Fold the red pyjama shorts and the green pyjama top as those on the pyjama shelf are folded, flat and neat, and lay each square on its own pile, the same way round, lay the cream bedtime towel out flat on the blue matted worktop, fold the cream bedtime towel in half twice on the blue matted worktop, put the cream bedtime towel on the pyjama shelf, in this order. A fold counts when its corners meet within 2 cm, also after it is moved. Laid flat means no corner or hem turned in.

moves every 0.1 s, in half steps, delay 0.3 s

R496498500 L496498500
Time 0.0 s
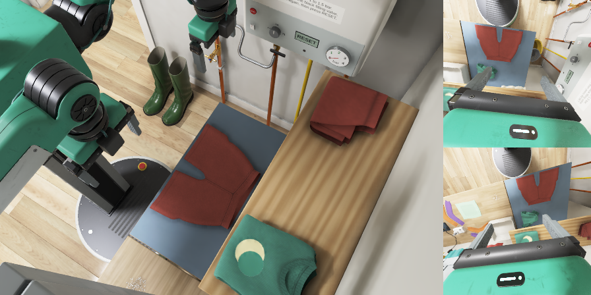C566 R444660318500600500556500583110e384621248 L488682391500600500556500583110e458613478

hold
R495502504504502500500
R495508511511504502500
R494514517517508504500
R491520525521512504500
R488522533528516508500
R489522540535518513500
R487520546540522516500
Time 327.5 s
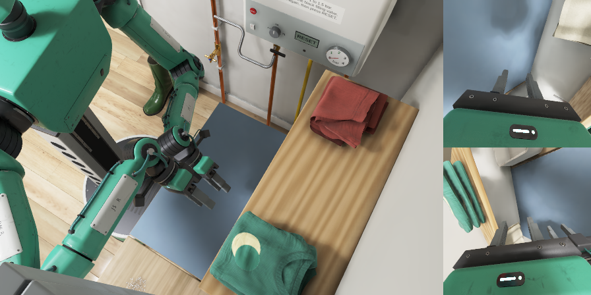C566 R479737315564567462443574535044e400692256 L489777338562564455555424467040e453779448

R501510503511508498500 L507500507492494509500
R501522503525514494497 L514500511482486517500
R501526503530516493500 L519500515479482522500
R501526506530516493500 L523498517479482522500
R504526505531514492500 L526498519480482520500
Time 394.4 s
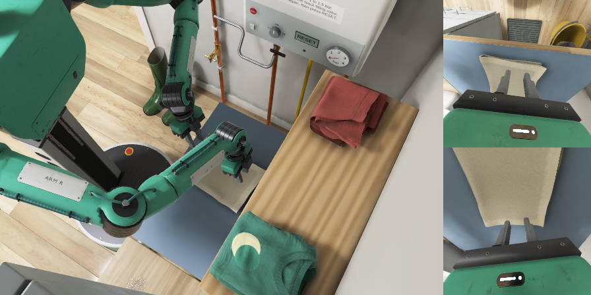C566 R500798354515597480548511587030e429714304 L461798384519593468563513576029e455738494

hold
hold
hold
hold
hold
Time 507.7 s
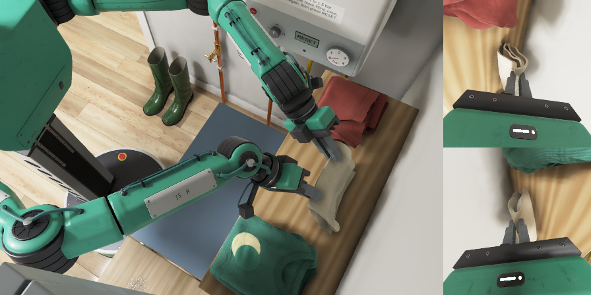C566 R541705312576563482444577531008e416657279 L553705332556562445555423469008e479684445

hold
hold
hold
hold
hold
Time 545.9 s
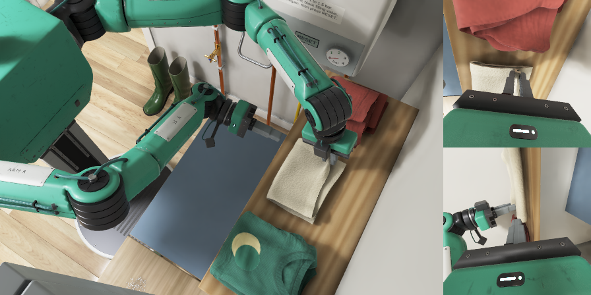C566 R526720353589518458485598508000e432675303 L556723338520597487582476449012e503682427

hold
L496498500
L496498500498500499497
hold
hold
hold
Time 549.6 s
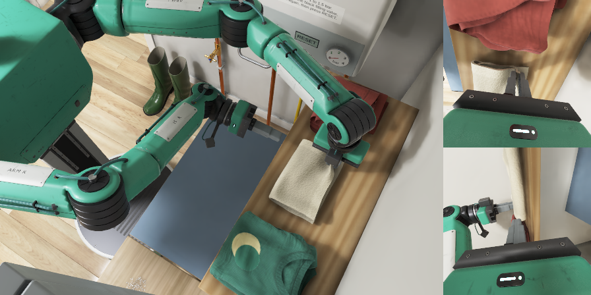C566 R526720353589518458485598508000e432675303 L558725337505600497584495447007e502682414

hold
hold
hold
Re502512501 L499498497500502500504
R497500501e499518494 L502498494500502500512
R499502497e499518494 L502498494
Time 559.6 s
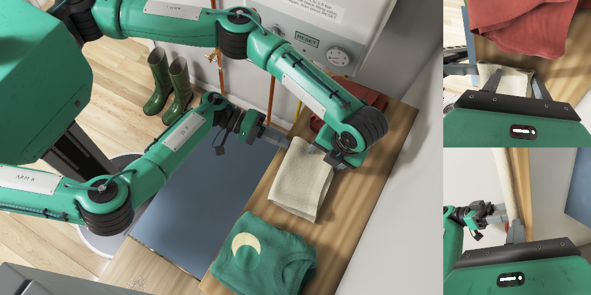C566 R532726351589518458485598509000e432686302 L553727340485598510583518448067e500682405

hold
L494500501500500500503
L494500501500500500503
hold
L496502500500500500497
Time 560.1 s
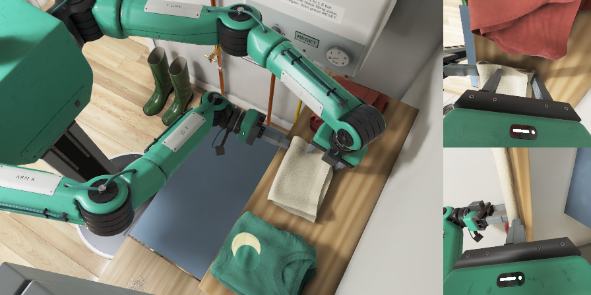C566 R532726351589518458485598509000e432686302 L552727340486599509583517447067e501682408

hold
hold
hold
L496500500503500502497
L498500499503500502493
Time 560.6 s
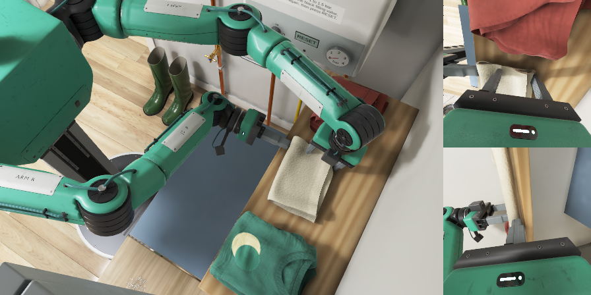C566 R532726351589518458485598509000e432686302 L552727340486599508583516447067e501682408

L499500497502500504500
L499500497502500504496
L500500496
L500500496502500504497
L501500498
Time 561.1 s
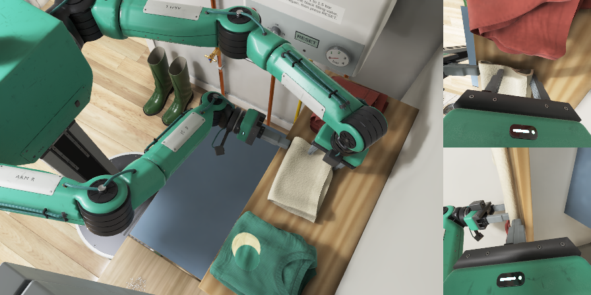C566 R532726351589518458485598509000e432686302 L553727340484598510583519448056e500682405

L499500497503500502495
L499500497503500502500
L499498497
hold
hold
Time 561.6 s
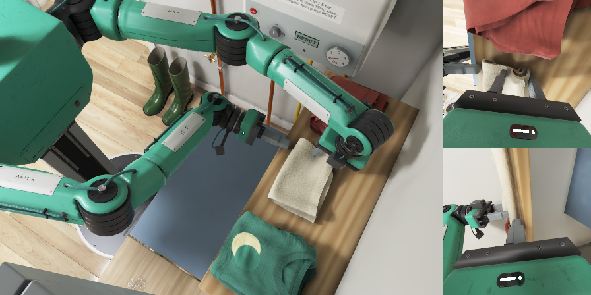C566 R532726351589518458485598509000e432686302 L554727339481597512582522448047e499681400

hold
L493500503500500500504
L491500504498500499508
L490500505
L490502505499500497503
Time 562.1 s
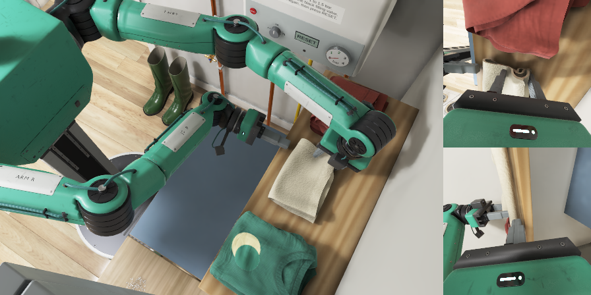C566 R532726351589518458485598509000e432686302 L554727339481597512582523448048e499681398

L491500504499500497500
L492502502499500497503
L492502502499498497500
L492500502498500499504
L494500501498500499500
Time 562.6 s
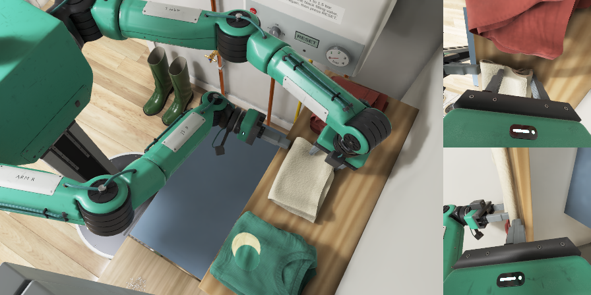C566 R532726351589518458485598509000e432686302 L553727340483598511583521448061e500682403

hold
L496498500
L496494500502500504504
L499490497504500505500
L500488496504500505504
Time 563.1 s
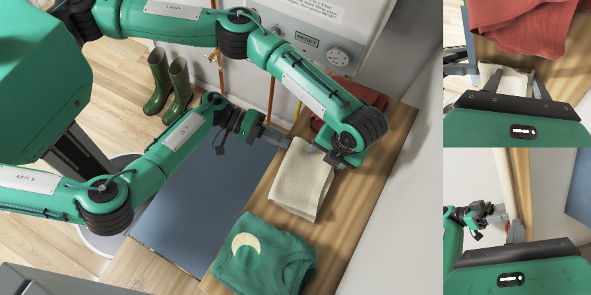C566 R532726351589518458485598509000e432686302 L553727340484598510583518448065e501682405

L500486496
L499486497502500501503
L498486499
L499486497500500500503
L500486496
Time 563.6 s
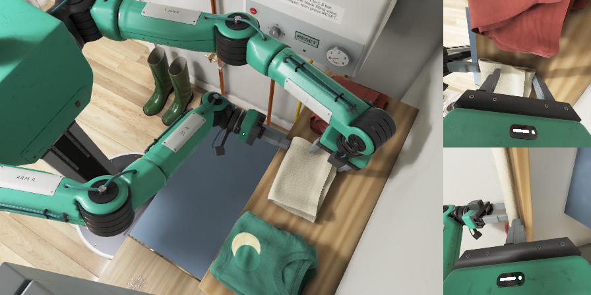C566 R532726350589518458485598509000e432686302 L554725339481597512582522448076e499680400

L500488496
hold
hold
L493496500
hold
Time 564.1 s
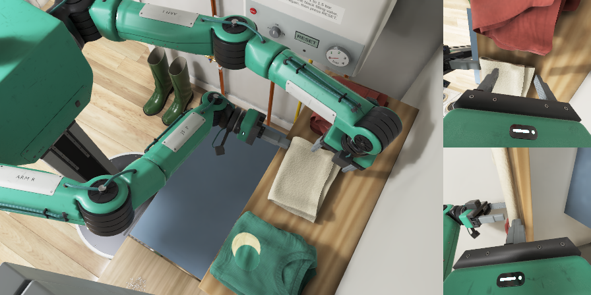C566 R532726350589518458485598509000e432686302 L556722338481597512582523448079e498678395

hold
hold
L493500500
L492500502
hold
hold
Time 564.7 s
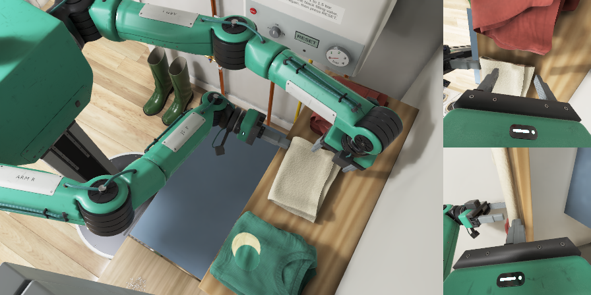C566 R532726351589518458485598509000e432686302 L556722338481597512582523448079e498678395

hold
L499498497498500499492
L503500495499500497484
L503502495
L502504497500500500492
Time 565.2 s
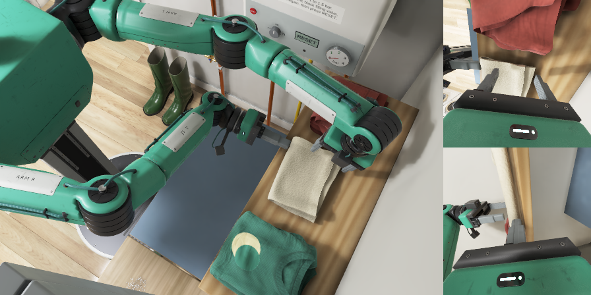C566 R532726351589518458485598509000e432686302 L556722338481597512582523448079e498678396

L501504498
L499504497499500497491
L498506499
L496508502
L494508501
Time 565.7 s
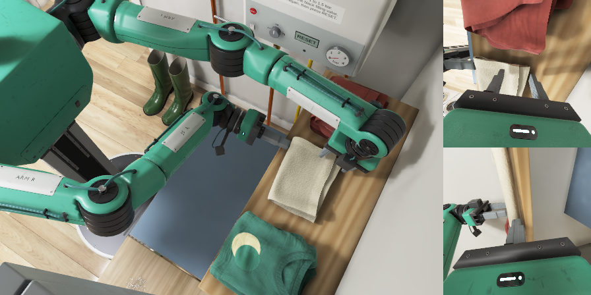C566 R532726350589518458485598509000e432686302 L558723337481598512582522448047e496678390

L493510500
L490510501
L492510502500500500496
L491504504
L489502502500500500496
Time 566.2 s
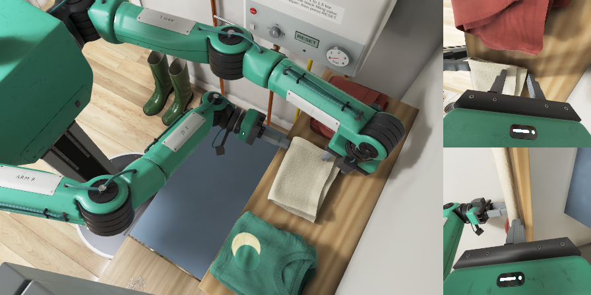C566 R532726351589518458485598509000e432686302 L559726336482598511583521448046e495679389

L488500504
L488500504502500501495
L490500505
L488500504500500500497
L488500504
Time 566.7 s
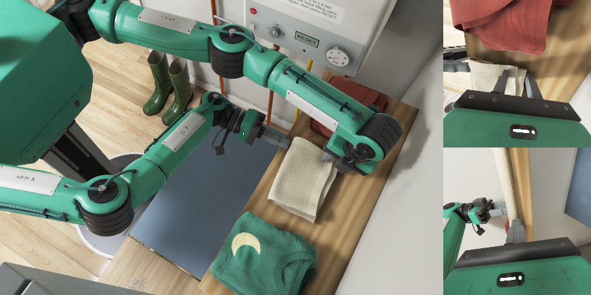C566 R532726351589518458485598508000e432686302 L558727337482598512583522448034e496680391

L490500505498500499496
Re502504504 L490498505e504496509
L491498504498500496496
L491498504
L491498504
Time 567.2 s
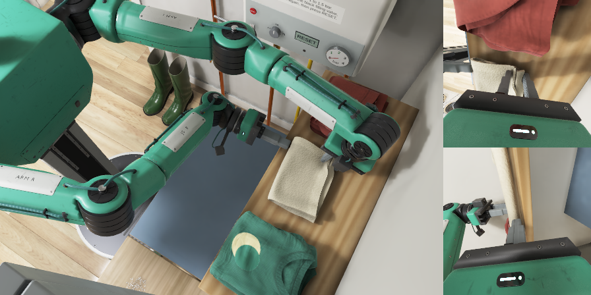C566 R532726351589518458485598509000e432686302 L557727338482598511583521448027e498680395

L494498501498500499500
hold
hold
hold
L494498501497500493497
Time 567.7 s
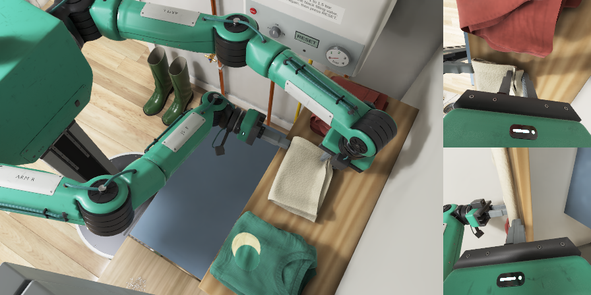C566 R532726351589518458485598509000e432686302 L556727338483598510583519447023e499680398

L493496500495500490500
L493494503495500490500
L494494501493500488500
L494494501493500488500
L494492501492500490500
L494492501493500488500
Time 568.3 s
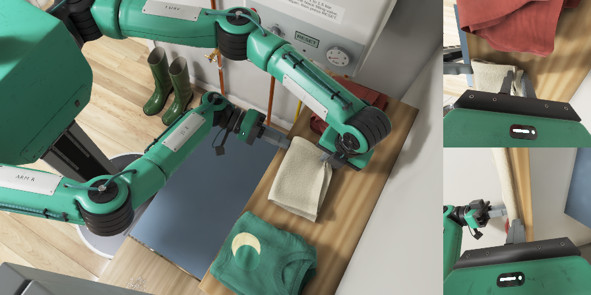C566 R532726351589518458485598508000e432686302 L556726338489599507584513447020e500680404

L496492500491500487500
L494490501491500485500
L494490501491500485500
L496490500490500486500
L496490500491500487500
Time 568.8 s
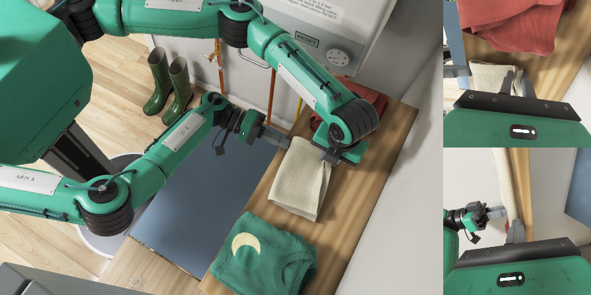C566 R532726351589518458485598509000e432686302 L556725338500600500585501447020e502681414

L496492500495500492500
hold
hold
hold
hold
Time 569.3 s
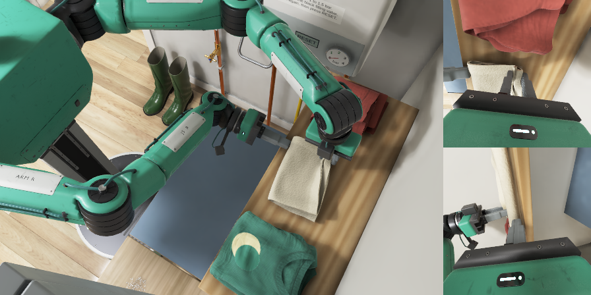C566 R532726351589518458485598508000e432686302 L556723339511599493584487447020e503682422

hold
hold
L497498501
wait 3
L496496500
L496494500499500497500
L496492500
L494490501498500496500
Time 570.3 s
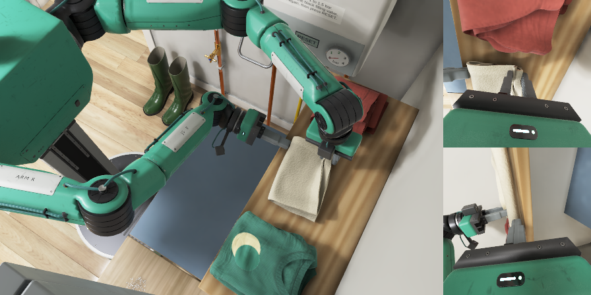C566 R532726351589518458485598509000e432686302 L556723339511599493584487447020e503682422

L493490500
L492492502
L493494503498500499500
L493494503498500496500
L492496502
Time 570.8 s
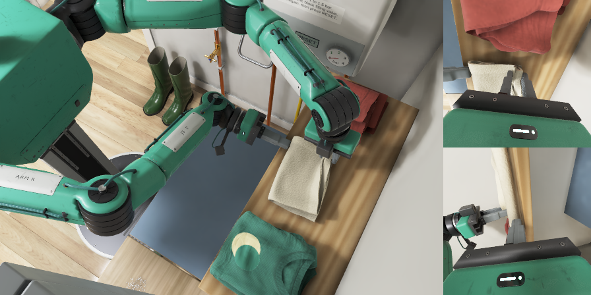C566 R532726351589518458485598509000e432686302 L555721339513599492584484447020e503682424

L492498502500500500500
L492498502
L492498502
L490498501
L492498502
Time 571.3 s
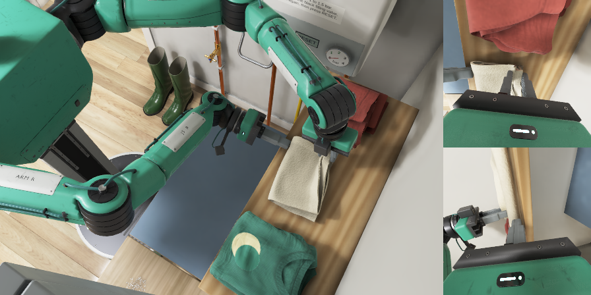C566 R532726351589518458485598509000e432686302 L554721340515599491583483448020e503682426

hold
hold
L496498500
hold
hold
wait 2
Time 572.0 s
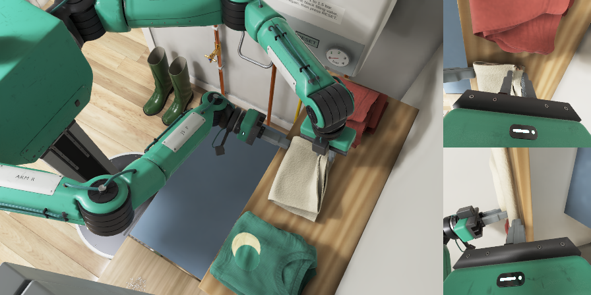C566 R532726351589518458485598509000e432686302 L553721340514599491583483448020e503682427

L499498497502500501500
L503498495
L503500495502500504500
L500502496502500504500
L500502496502500504500
L501504498504500505503
L501506498504500505500
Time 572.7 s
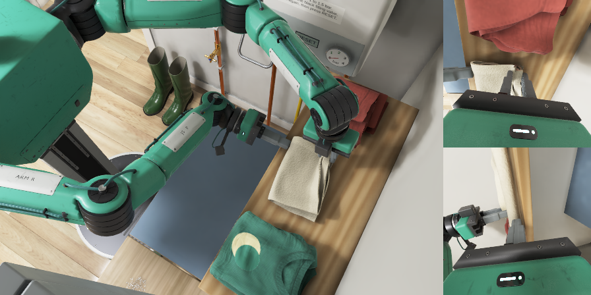C566 R532726351589518458485598509000e432686302 L555721339512599492584486447020e503682425

L499506497504500505500
L499504497504500505500
L499502497502500504507
L498500496
L499498497498500499507
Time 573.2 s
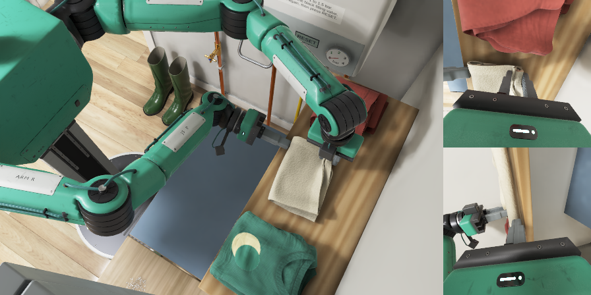C566 R532726351589518458485598509000e432686302 L556723339508600495584491447023e503682420

L502498497498500496500
L502498497498500496507
Re501506503 L500498496498500496500e500494493
L500496496498500496506
L502494497
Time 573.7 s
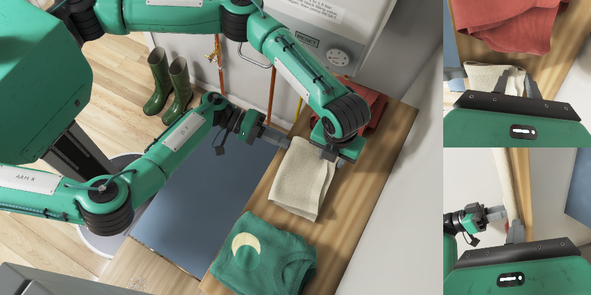C566 R532726351589518458485598509000e432686302 L557724338508600495584491447044e502682418

L502494497498500496507
L503494495
L502494497498500496500
L500494496
hold
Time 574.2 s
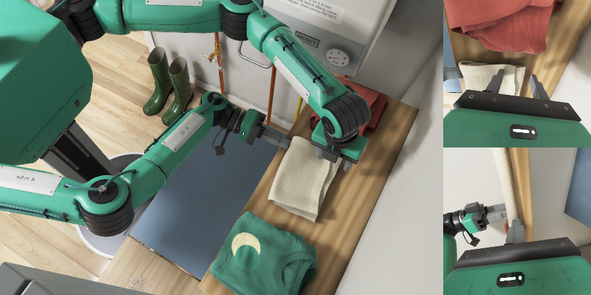C566 R532726351589518458485598509000e432687302 L559723337510599493584488447057e502681419

hold
hold
L491500504502500501491
L487504506502500504483
L486508508504500505500
L487506506504500505491
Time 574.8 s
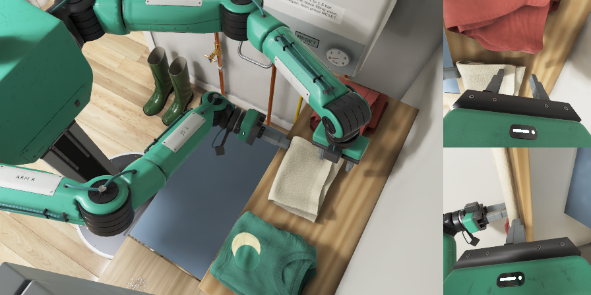C566 R532726351589518458485598509000e432687302 L559723336511599492584486447057e502681418

L487504506504500505500
L490502505504500505496
L491502504
L491500504498500499497
L490500505498500496500
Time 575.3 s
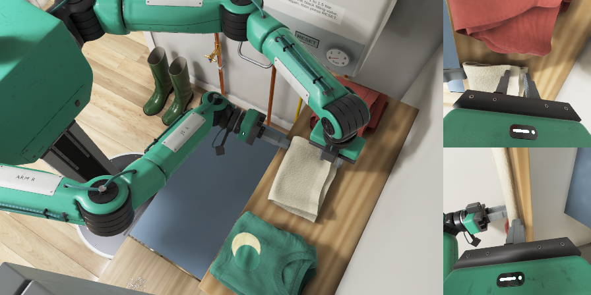C566 R532726351589518458485598509000e432687302 L557725338507600496584492447027e502682419

L491500504498500496496
L492500502498500496500
L493500503498500496496
L492500502
L493500500499500497497
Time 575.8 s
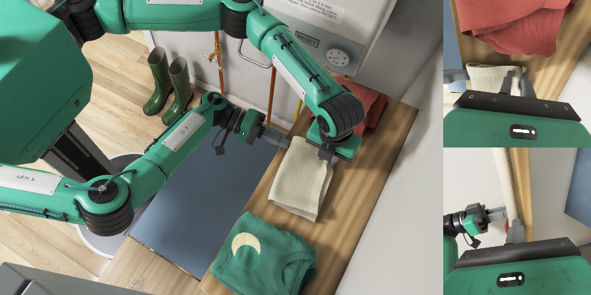C566 R532726351589518458485598508000e432687302 L555725339508600495584490447020e503682421

L494500501498500496500
hold
L496500500
hold
hold
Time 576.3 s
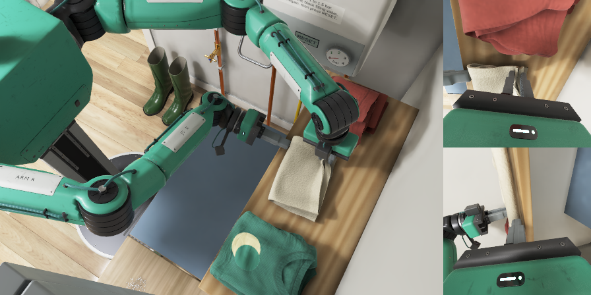C566 R532726351589518458485598509000e432687302 L555725340511599493584487447013e503683424

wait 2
L496498500497500493500
L497496501493500488500
L497494501491500487500
L497494498491500487500
L498494499492500486500
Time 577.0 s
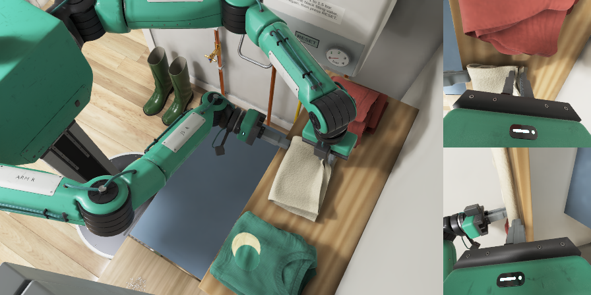C566 R532726350589518458485598509000e432687302 L555725340515599491583483447013e503683425

L497494498491500487500
L496494500494500491500
L496496500
hold
hold
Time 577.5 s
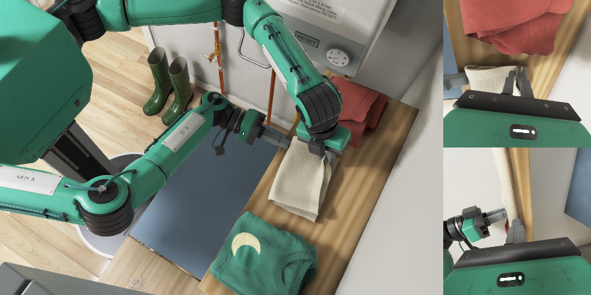C566 R532726351589518458485598509000e432687302 L555724340525595484581470449013e502684432

hold
hold
L499498497502500501506
L502498497502500504513
L503498495
L503500495502500501506
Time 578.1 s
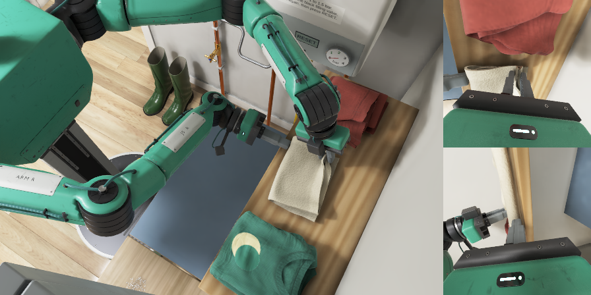C566 R532726351589518458485598508000e432687302 L555724340526595484581470449019e502684432

L503500495503500502500
L502498497502500504507
L503498495
L503500495501500503506
L503500495503500502500
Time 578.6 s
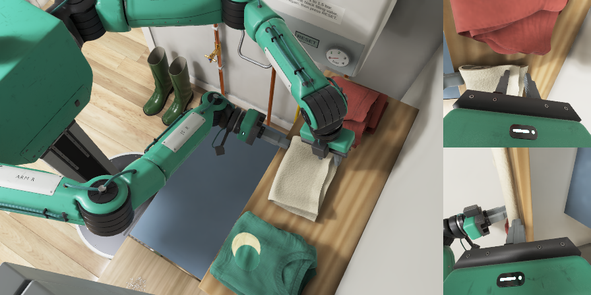C566 R532726351589518458485598509000e432687302 L557724339523596486581473449039e503684430

L502500497503500502500
hold
hold
L498498499
hold
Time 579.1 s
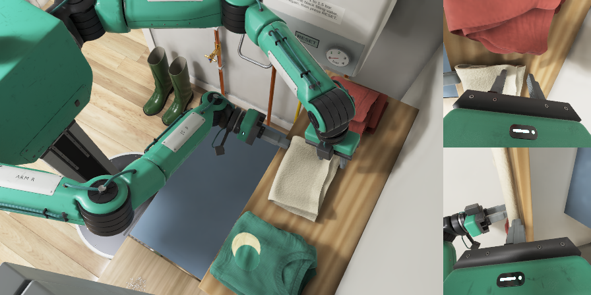C566 R532726351589518458485598509000e432687302 L558724338520597487582476448045e503683426

L497500498498500499493
L492500502
L490502505500500500493
L488502507
L488500507501500498493
L490500508
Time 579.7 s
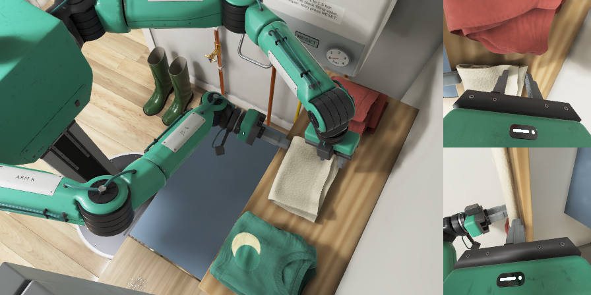C566 R532726351589518458485598509000e432687302 L557724338520597487582476448031e503684427

L491500506500500500497
L491500504497500498500e501496506
L492500502495500492497e501500510
L492498502495500492500
L492498502495500492497
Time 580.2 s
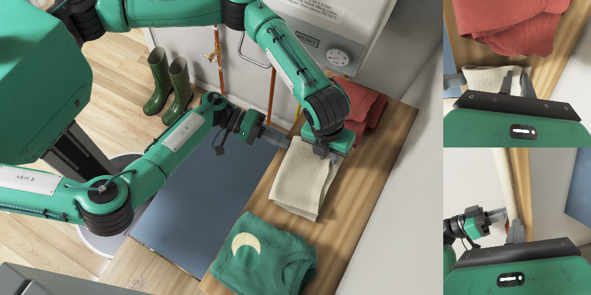C566 R532726350589518458485598509000e432687302 L556725340521597486582475448021e503684430

L492498502495500492500
L494500501494500491497
L494500501495500492500
L494498501495500492500
hold
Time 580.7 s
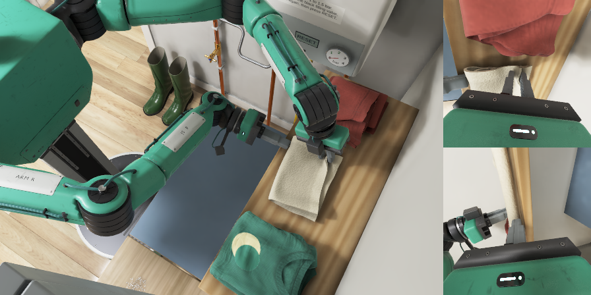C566 R532726351589518458485598509000e432686302 L555724340527595483580468450012e502684434

hold
hold
L496500500500500500497
L494500501500500500495
L493500503
L493500500501500498495
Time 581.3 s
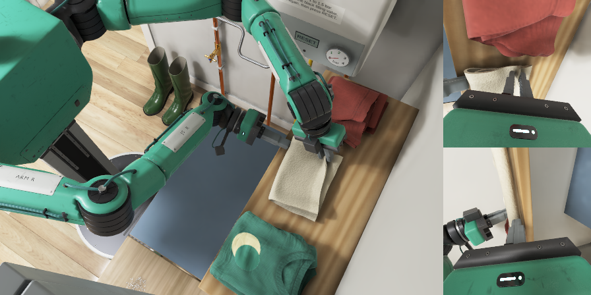C566 R532726351589518458485598509000e432686302 L554724340531593480579463451012e502685437

L493500500
L493500500
hold
hold
hold
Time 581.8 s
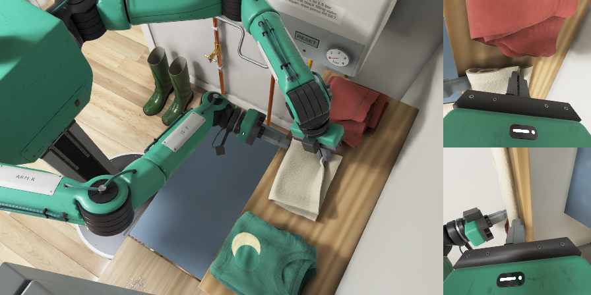C566 R532726351589518458485598509000e432686302 L554725341532593480579463451002e502685438

L496494500498500499500
L497490498
L498488496499500497500
L498488496498500496500
L498488496
L500488496498500496500
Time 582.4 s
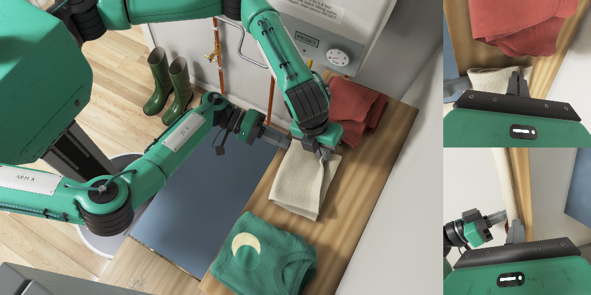C566 R532726351589518458485598509000e432686302 L554724341532592480578462451002e502685438

L502488494
L501490491498500496500
L503492492
L505492492499500497500
L506490490498500496500
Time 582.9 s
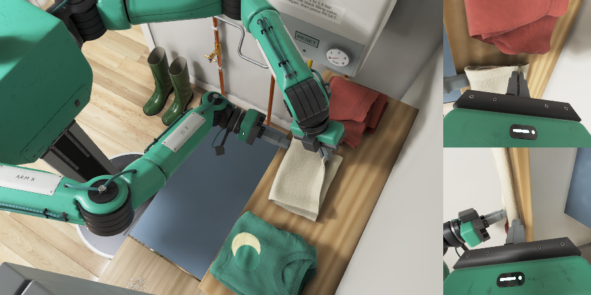C566 R532726351589518458485598509000e432686302 L554722340535591478577459452002e502684438

L506492490
L503494492
hold
hold
hold
